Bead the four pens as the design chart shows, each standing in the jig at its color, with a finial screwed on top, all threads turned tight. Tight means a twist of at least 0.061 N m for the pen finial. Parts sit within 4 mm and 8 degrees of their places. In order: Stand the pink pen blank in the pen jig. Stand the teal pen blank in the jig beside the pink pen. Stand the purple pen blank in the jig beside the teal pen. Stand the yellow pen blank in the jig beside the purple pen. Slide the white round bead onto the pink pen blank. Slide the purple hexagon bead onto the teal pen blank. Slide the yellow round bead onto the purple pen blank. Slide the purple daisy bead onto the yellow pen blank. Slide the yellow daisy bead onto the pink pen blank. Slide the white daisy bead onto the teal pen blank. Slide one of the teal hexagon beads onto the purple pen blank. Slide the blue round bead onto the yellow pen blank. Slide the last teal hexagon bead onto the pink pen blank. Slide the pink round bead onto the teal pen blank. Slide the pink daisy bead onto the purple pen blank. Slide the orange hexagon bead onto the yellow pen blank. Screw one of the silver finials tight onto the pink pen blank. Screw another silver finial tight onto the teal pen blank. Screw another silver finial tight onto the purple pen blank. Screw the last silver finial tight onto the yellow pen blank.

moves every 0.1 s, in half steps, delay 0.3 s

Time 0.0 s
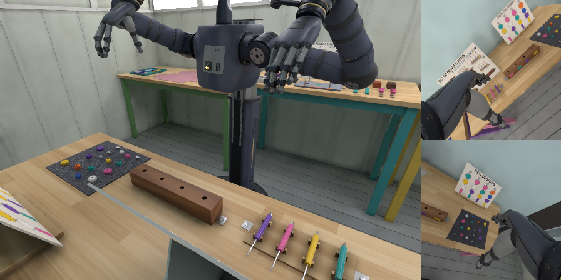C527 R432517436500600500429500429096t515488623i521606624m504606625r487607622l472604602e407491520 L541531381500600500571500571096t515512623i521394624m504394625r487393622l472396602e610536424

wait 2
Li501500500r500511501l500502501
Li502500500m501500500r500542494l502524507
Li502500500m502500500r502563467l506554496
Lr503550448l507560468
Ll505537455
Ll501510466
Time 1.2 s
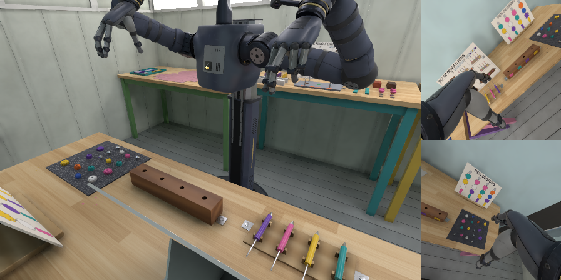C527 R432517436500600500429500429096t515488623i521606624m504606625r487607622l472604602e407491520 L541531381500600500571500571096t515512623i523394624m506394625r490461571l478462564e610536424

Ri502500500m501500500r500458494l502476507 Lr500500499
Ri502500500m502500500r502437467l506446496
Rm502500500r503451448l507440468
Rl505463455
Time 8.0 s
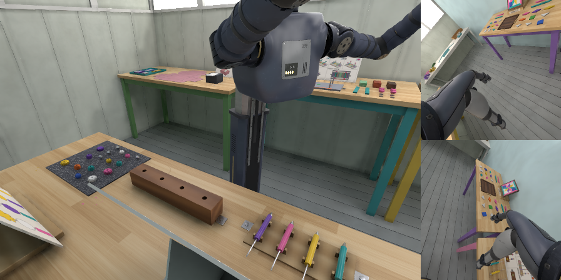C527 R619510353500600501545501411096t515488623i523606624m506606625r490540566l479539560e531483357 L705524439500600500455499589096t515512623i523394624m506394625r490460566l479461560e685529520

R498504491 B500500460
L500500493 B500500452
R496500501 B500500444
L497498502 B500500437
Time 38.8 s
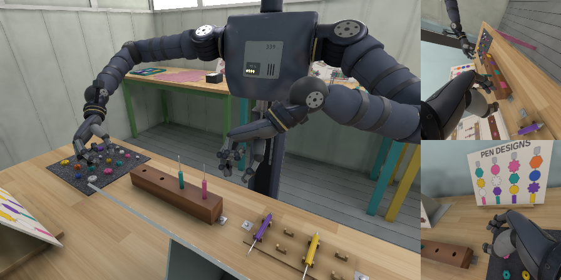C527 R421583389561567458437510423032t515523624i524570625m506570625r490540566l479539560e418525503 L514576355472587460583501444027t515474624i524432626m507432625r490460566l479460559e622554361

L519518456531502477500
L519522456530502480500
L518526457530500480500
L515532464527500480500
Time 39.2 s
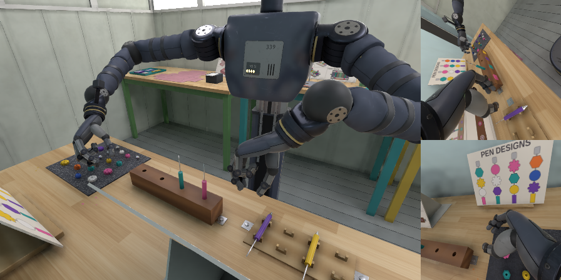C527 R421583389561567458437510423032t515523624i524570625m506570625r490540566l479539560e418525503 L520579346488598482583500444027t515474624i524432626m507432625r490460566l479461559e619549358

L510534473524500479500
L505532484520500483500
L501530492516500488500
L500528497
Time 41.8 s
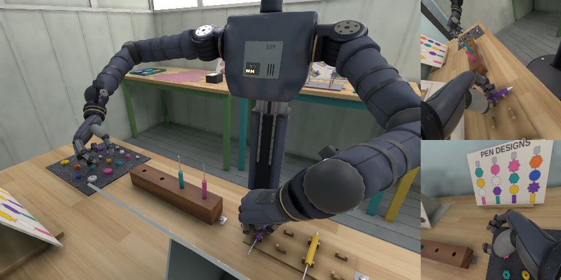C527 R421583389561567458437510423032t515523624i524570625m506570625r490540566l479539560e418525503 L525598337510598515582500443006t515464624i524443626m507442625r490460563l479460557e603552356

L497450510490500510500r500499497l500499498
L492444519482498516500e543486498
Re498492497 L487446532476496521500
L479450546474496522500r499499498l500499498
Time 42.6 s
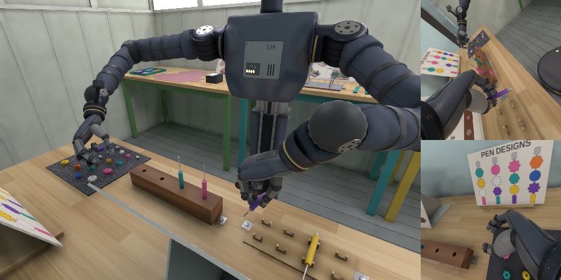C527 R421582388561567458437509423032t515523624i524570625m506570625r490540566l479539560e418524503 L522581343495600496584502445006t515464624i523443626m507443625r490459557l478459552e614548356

L456482558474498522500
L451488554472498523500
L447494549473498525500
L444500549473498525500
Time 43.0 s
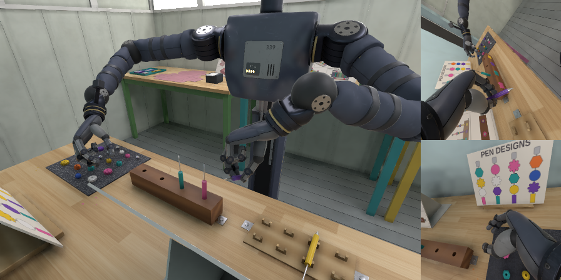C527 R421583389561567458437510423032t515523624i524570625m506570625r490540566l479539560e418524503 L513574355478594475584505446006t515464624i524444626m507443625r490457556l478458551e618550358

L443504547472496523500
L442508546472496523500
L441508544471498524500
L441506541471498524500
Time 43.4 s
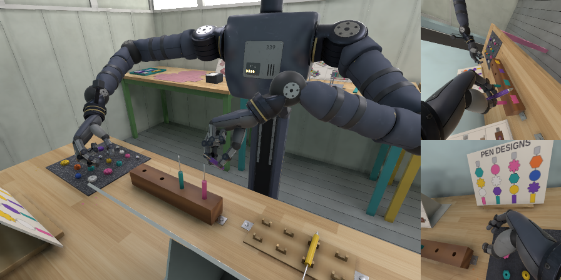C527 R421583389561567458437510423032t515523624i524570625m506570625r490540566l479539560e418524503 L502572364465584458584508446006t515464624i524444626m507443625r490457556l478458551e612557360

L439508538472496523500
L437510532472496523500
L439512515472496523500
L443512497476498521500
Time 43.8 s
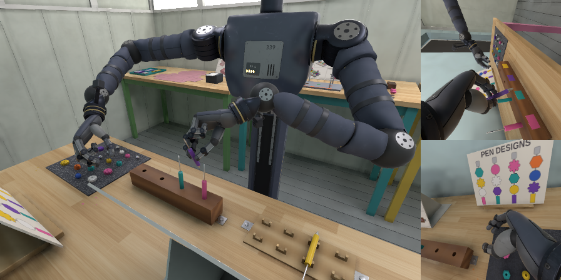C527 R421583388561567458437510423032t515523624i524570625m506570625r490540566l479539560e418524503 L486573375452563439583512446006t515464624i524444626m507443625r490457556l478458551e601569367

L454512479482498516500
L469510468487500510500
L480508470494500505500
L487504475
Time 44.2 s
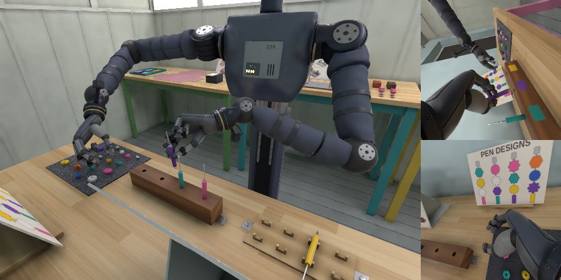C527 R421583389561567458437510423032t515523624i524570625m506570625r490540566l479539560e418524503 L474574378446544428583515446006t515464624i524444626m507443625r490457556l478458551e591580377

L493500488
hold
L500500500
hold
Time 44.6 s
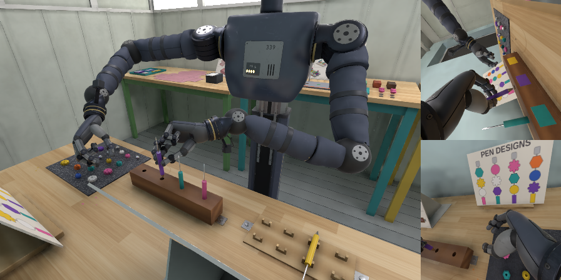C527 R421583388561567458437510423032t515523624i524570625m506570625r490540566l479539560e418524503 L467576372444534425582516445006t515464624i524444626m507443625r490457556l478458551e589580378

hold
L501504502504500502500
L501508502508500504500
L500510503507500502500
L501510504
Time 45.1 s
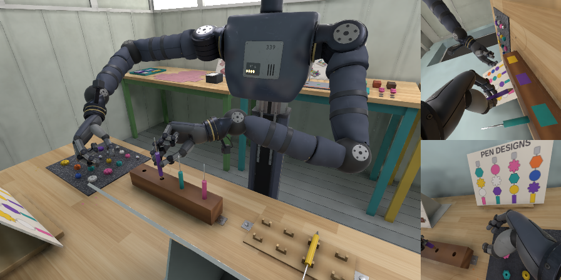C527 R421583388561567458437510423032t515523624i524570625m506570625r490540566l479539560e418524503 L467576371443534425582516445006t515464624i524444626m507443625r490457556l478458551e589580378

L499510506
L499510506
L499510506
L499508506
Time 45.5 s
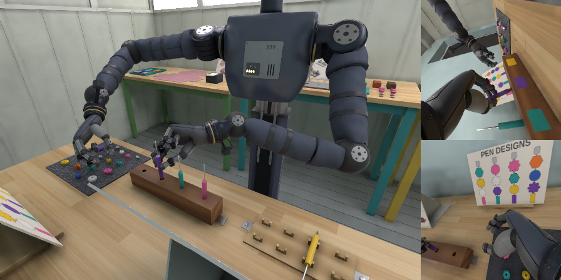C527 R421583389561567458437510423032t515523624i524570625m506570625r490540566l479539560e418524503 L467578372443537426582520446006t515464624i524444626m507443625r490457556l478458551e590581380

L500506503
L502504499
L501502494
L501500492
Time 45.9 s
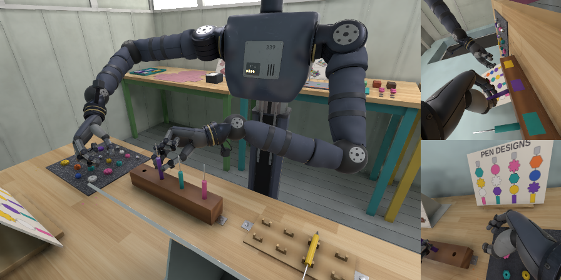C527 R421583389561567458437510423032t515523624i524570625m506570625r490540566l479539560e418524503 L466580373443536426582519446006t514464624i524444626m507443625r490457556l478458551e590582381

L503500490
L502502493497500500500
L501502502492498499500
L499504508486498498500
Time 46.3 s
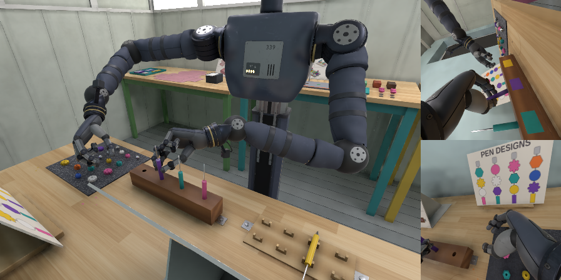C527 R421583389561567458437510423032t515523624i524570625m506570625r490540566l479539560e418524503 L466581372443537427582520446006t515464624i524444626m507443625r490457556l478458551e590582381

L497506510483500498500
L497506510482500496500
L500506510482500496500
L500508510483500498500
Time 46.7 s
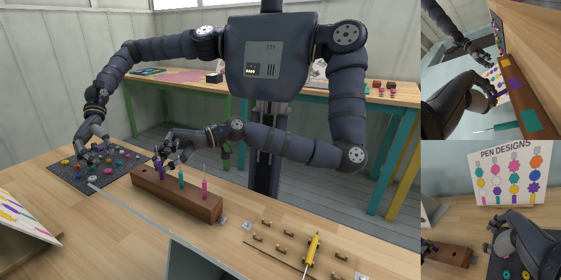C527 R421583389561567458437510423032t515523624i524570625m506570625r490540566l479539560e418524503 L466581372444533424582516446006t515464624i524443626m507443625r490457556l478458551e590583382

L499508508489500498500
L498508504494500499500
L500510500
L501510502
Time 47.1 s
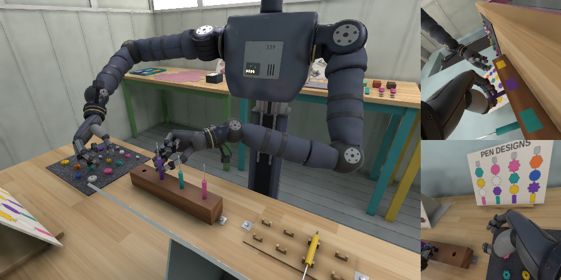C527 R421583388561567458437510423032t515523624i524570625m506570625r490540566l479539560e418524503 L466583375444523420583505444006t515464624i524444626m507443625r490457556l478458551e589584384

L500510500
L500510500
L500508500
L500506500
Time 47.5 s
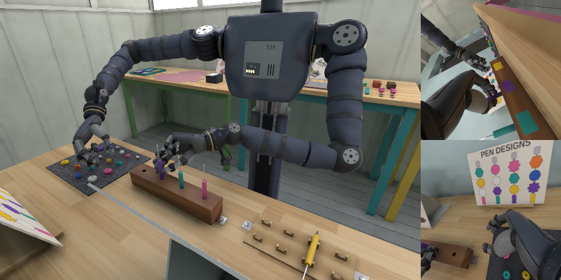C527 R421583388561567458437510423032t515523624i524570625m506570625r490540566l479539560e418524503 L466585375444522420583504444006t515464624i524444626m507443625r490457556l478458551e590585385

L500504500
hold
hold
Lt500491497i499505498m499504498
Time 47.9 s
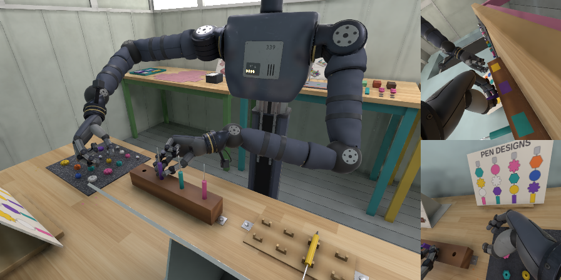C527 R421583388561567458437510423032t515523624i524570625m506570625r490540566l479539560e418524503 L466587375445522420583504444006t515464624i524444626m507443625r490457556l478458551e590586386

L500502500t500497499i500502499m500502499
Lt500501500i500499500m500499500
L504500502t500502500i500497500m500498500
L510498513t500503500i500496500m500497500
L519498523502500499500t500504500i500496500m500496500
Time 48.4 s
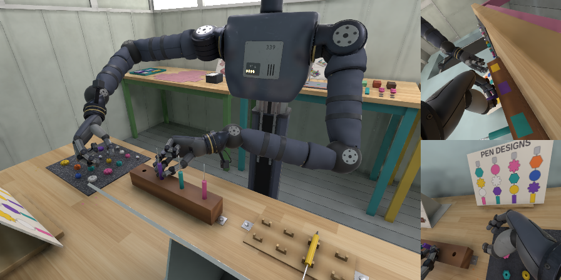C527 R421583389561567458437510423032t515523624i524570625m506570625r490540566l479539560e418524503 L466587375445522420583504444007t514465624i524443626m507442625r490457556l478458551e590586387

L539492526506500495500t501508500i500490500m500491500r500502504l500501504
L556486518514500489500l500501503
L565482494522502483500r500502507l501502505
L570478470527502480500i500499500r500500504l500500503
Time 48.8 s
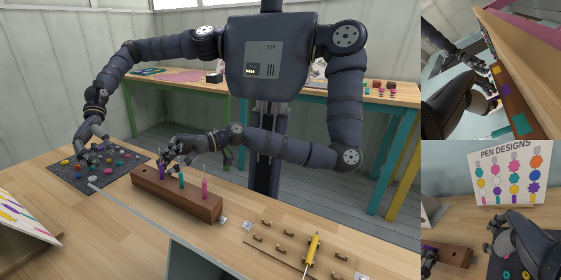C527 R421583389561567458437510423032t515523624i524570625m506570625r490540566l479539560e418524503 L469587378445524420583504444016t514469624i524439626m507438625r490457556l478458551e592587388

L571474455529500479500r500500504l500500503
L569474452529500479500l500500502
L569474452529500479500r500500502
L569474452531500477500l500500501
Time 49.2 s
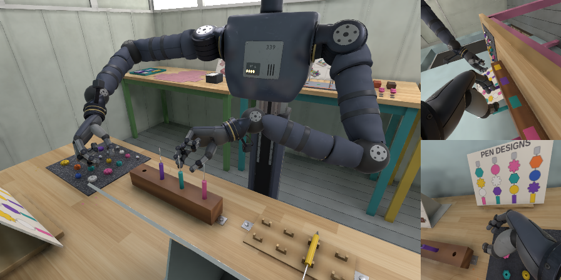C527 R421583388561567458437510423032t515523624i524570625m506570625r490540566l479539560e418524503 L484583376448544427583504444028t515475624i524432626m507432625r490459563l478460556e601580378

L567474450531500477500r500501501l500500501
L567476450529500479500r500501501
L567480446529500479500
L564484442532500479500l501500501
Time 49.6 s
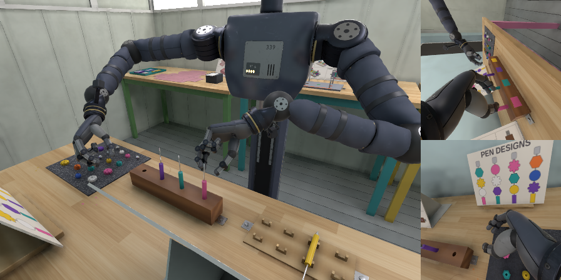C527 R421583389561567458437510423032t515523624i524570625m506570625r490540566l479539560e418524503 L500579366457566439583503444028t515475624i524432626m507432625r490459565l478460558e613565365

L562492439532500479500
L559500436531500477500l501501501
L557506435529500479500
L554512435529500479500
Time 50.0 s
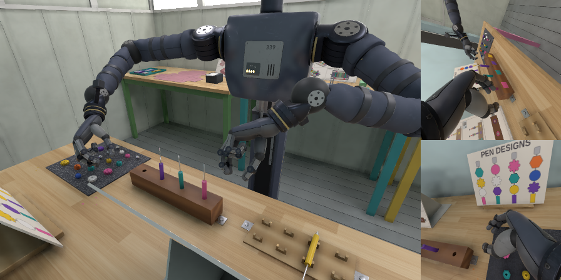C527 R421583389561567458437510423032t515523624i524570625m506570625r490540566l479539560e418524503 L515576355469584456583502444028t515475624i524432626m507432625r490460566l479460559e625549360

L554514435529500479500
L553514433529500479500
L551516435529500479500
L549520436529500479500
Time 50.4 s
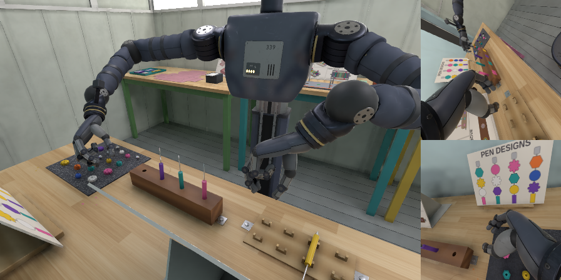C527 R421583389561567458437510423032t515523624i524570625m506570625r490540566l479539560e418524503 L528578342483596477583501445028t515475624i524432626m507432625r490460566l479461560e629542359

L547526440527500480500
L540532450524500482500
L526538468520502483500
L512542483515502486500
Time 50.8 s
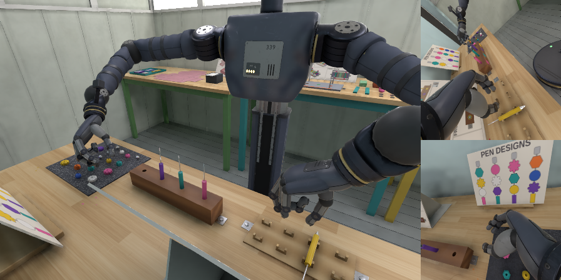C527 R421583388561567458437510423032t515523624i524570625m506570625r490540566l479539560e418524503 L541582328499600500583501444028t515475624i524432626m507432625r490460566l479461560e625541356

L504536492507500492500
L502526499
L501514502
hold
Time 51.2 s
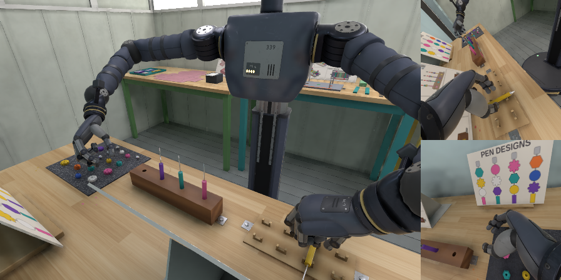C527 R421583388561567458437510423032t515523624i524570625m506570625r490540566l479539560e418524503 L546591323509599514583501444028t515475624i524432626m507432625r490460566l479461560e616542354

hold
hold
L499514498t500495500i500506500m500505500e496498498
L497524500502500499500
L498522501i500507500m500505500
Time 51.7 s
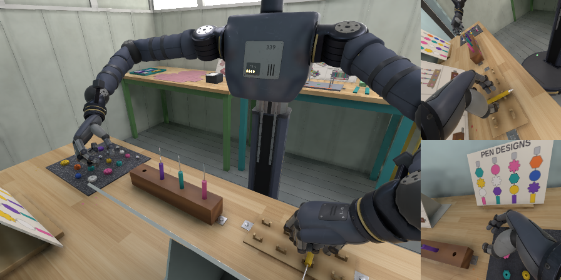C527 R421583388561567458437510423032t515523624i524570625m506570625r490540566l479539560e418524503 L546593323509599514583500444028t515475624i524432626m507432625r490460566l479461560e615544354

L500514500t500496500i500507500m500505500
L500506500i500507500m500505500
Lt500496500i499507499m500505500
Lt500496500i499502499m500506500
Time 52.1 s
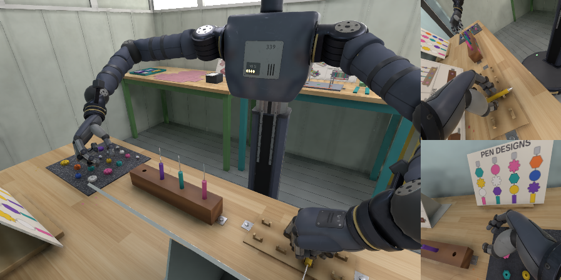C527 R421583388561567458437510423032t515523624i524570625m506570625r490540566l479539560e418524503 L546596323510598515583500444019t515471624i524437626m506436625r490460566l479461560e613544354

Lt500496500m500506500
Lt500499500i500503499m500501499
Lt500495498i499506498m499503497r500500499l500500499
Lt501490497i499509498m499505497r500500497l500500497
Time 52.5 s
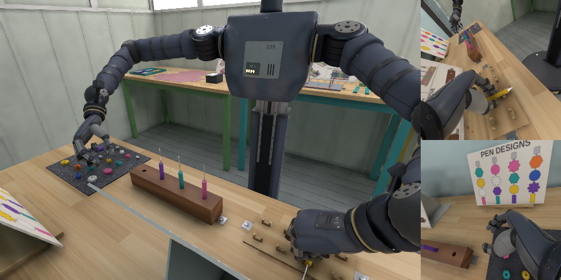C527 R421583389561567458437510423032t515523624i524570625m506570625r490540566l479539560e418524503 L545598323510598515583500444010t515467624i524443626m507442626r490460566l479461560e613545354

Lt501488496i498509497m499507497l501500497
L502496499r500500497
L502490499r500500497l501499497
L502478499
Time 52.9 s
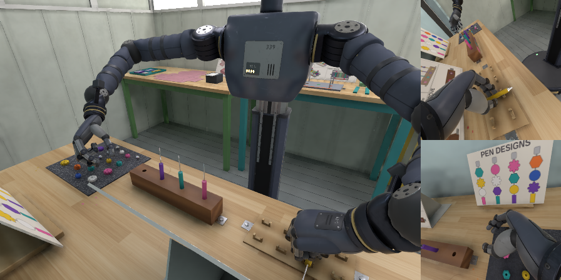C527 R421583389561567458437510423032t515523624i524570625m506570625r490540566l479539560e418524503 L546598323510598515583500444007t515465624i524443626m506443625r490460565l479461559e613545354

L498464501498500501500r500500497l500500498
L490446513490500507500r500500497l500500498
L480436527484498515500
L463444547479498518500
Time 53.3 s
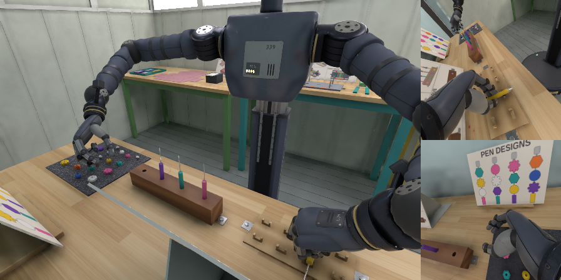C527 R421583388561567458437510423032t515523624i524570625m506570625r490540566l479539560e418524503 L546595323510598515583500444006t515465624i524444626m506444625r490460561l479460555e614544354

L448456564476498521500r500499498l500499498e540494510
R498500501 L438468574476498521500
R500500500 L436474575477496522500
R500500500 L436476575477496522500m500505498r499498499l500499499
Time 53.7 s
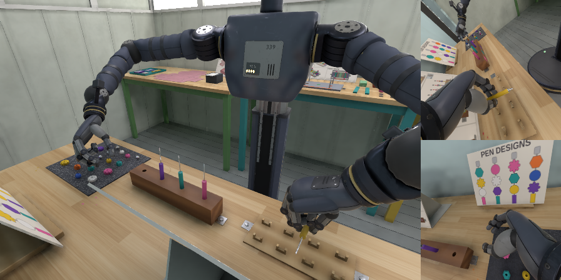C527 R421583388561567458437510423032t515523624i524570625m506570625r490540566l479539560e418524503 L542584326503600505583501445006t515465624i524444626m506444625r491460558l479460553e622541355

L438476574477498522500
L435480573476498521500
L431484571474498522500
L427488569475498523500
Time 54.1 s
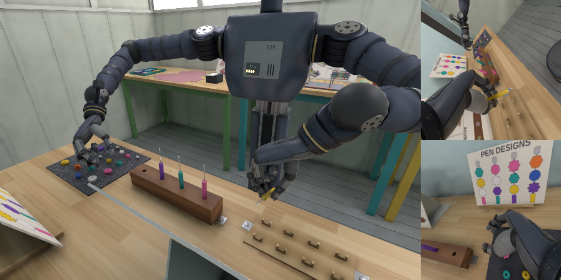C527 R421583389561567458437510423032t515523624i524570625m506570625r490540566l479539560e418524503 L526577343485598483584503446006t515465624i524444626m506444625r490459556l479459551e626542357

L426494568477498522500
L425500563476498521500
L423502560474496522500
L420506560474496522500
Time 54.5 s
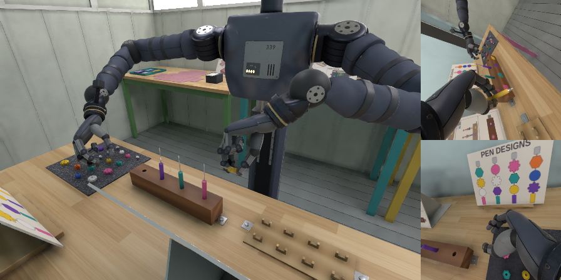C527 R421583389561567458437510423032t515523624i524570625m506570625r490540566l479539560e418524503 L510573359471589465584507447006t515465624i524444626m506444625r490458556l478458551e620546357

L419508558474498522500
L419508558474498522500
L420508557474496522500
L419508555474496522500
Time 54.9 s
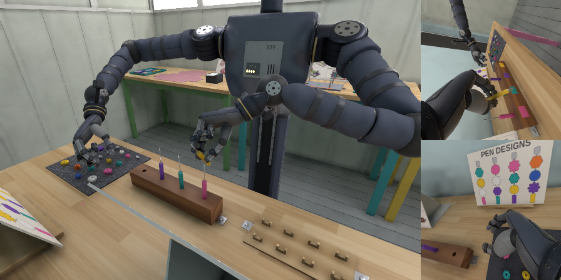C527 R421583389561567458437510423032t515523624i524570625m506570625r490540566l479539560e418524503 L491573372458575448584510447006t515465624i524444626m506444625r490458556l478458551e604558359

L417510549473496520500e426546555
L418514531474498519500
L422516508478498517500
L441514484482498513500
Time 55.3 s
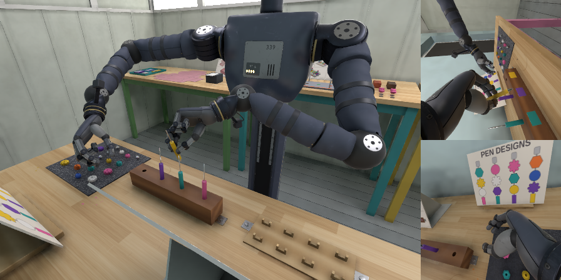C527 R421583389561567458437510423032t515523624i524570625m506570625r490540566l479539560e418524503 L473573384449556435583514447006t515465624i524444626m506444625r490458556l478458551e586571369

L461512467489500508500
L475510463494500505500
L487506472
L495504486
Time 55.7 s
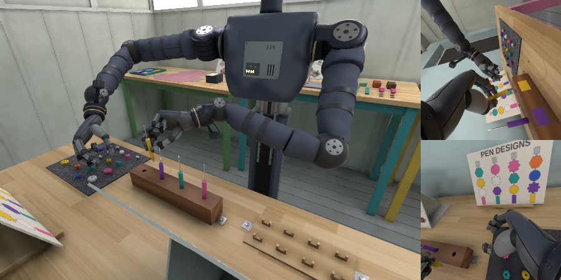C527 R421583389561567458437510423032t515523624i524570625m506570625r490540566l479539560e418524503 L456575387444538426583516446006t515465624i524444626m506444625r490458556l478458551e574576378

hold
hold
hold
L500504500503500500500
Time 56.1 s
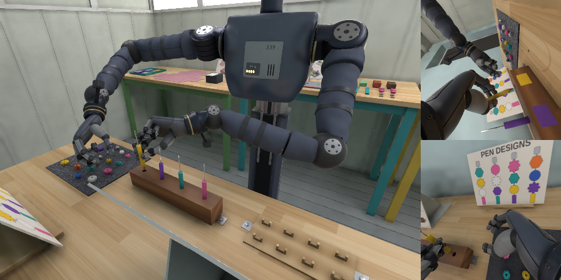C527 R421583388561567458437510423032t515523624i524570625m506570625r490540566l479539560e418524503 L452576381443534425582516445006t515465624i524444626m506444625r490458556l478458551e573576378

L498508501507498502500
L500510503507498502500
L500510503504500502500
L500510503
L501510504
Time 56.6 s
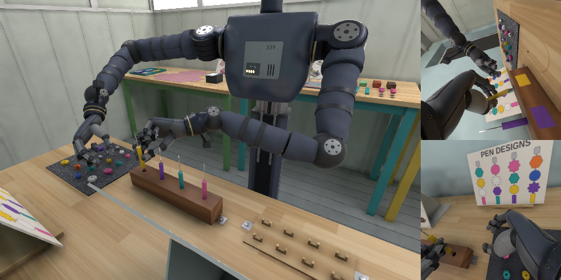C527 R421583389561567458437510423032t515523624i524570625m506570625r490540566l479539560e418524503 L452577381444536426582518446006t515465624i524444626m506444625r490458556l478458551e573576379

L500510507
L499508506
L500506503
L500504500
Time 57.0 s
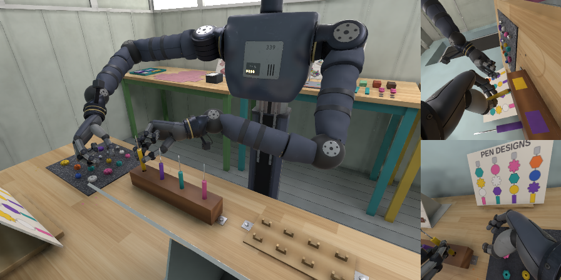C527 R421583389561567458437510423032t515523624i524570625m506570625r490540566l479539560e418524503 L452579382443537426582520447006t515465624i524444626m506444625r490458556l478458551e574578381

L502502496
L502502493
L501500492
L501500492499500498500
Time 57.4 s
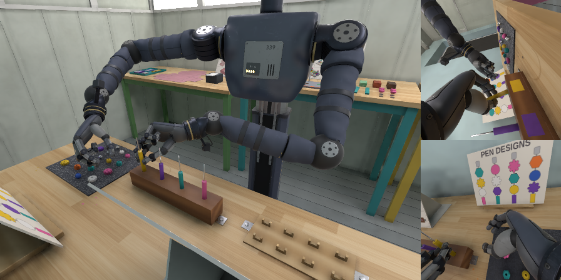C527 R421583389561567458437510423032t515523624i524570625m506570625r490540566l479539560e418524503 L452581383443537426582520447006t515465624i524445626m506444625r490458556l478458551e574579382

L502502499493500498500
L499504506486500498500
L498506511483500498500
L498506511482500496500
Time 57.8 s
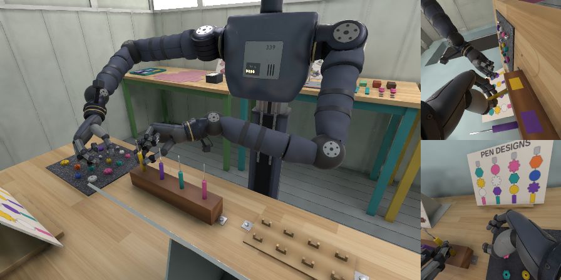C527 R421583389561567458437510423032t515523624i524570625m506570625r490540566l479539560e418524503 L452581381443537426582519446006t515465624i524444626m506444625r490458556l478458551e574578381

L498506511482500496500
L498506511482500496500
L499508508486500498500
L501510504
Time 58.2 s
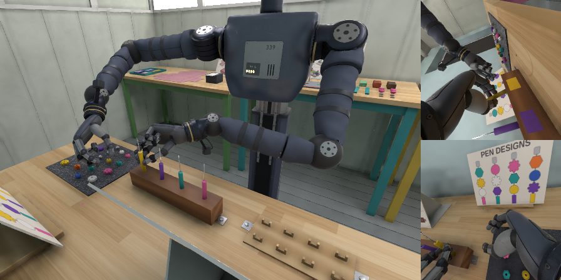C527 R421583389561567458437510423032t515523624i524570625m506570625r490540566l479539560e418524503 L452582383444530423582512445006t515465624i524444626m506444625r490458556l478458551e573579382

L501510502
L500510500e500498497
L500510500
L500510500
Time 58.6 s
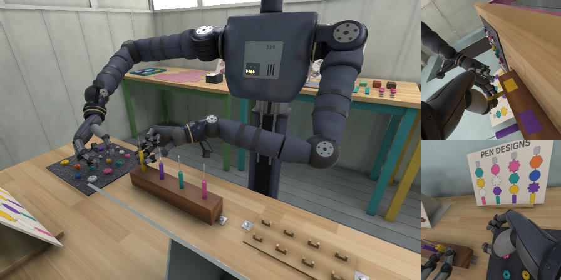C527 R421583389561567458437510423032t515523624i524570625m506570625r490540566l479539560e418524503 L451584385445522420583504444006t515465624i524444626m506444625r490458556l478458551e572580383

L500510500
L500506500
hold
L502502499
